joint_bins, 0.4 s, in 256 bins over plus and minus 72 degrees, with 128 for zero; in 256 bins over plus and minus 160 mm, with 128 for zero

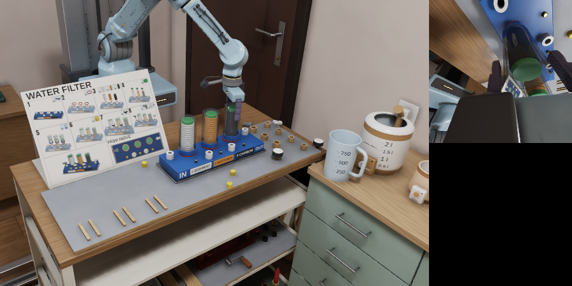R joints -4 41 30 102 -41 52 -39, 531 211 961, -1 0 -100, 96 -30 -1, 72. Torso joints 566. Base. Camera 1547 -616 1584, -69 52 -51, 58 81 5

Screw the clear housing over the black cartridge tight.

138 131 139 128 117 132 87 191 128 128 128 128
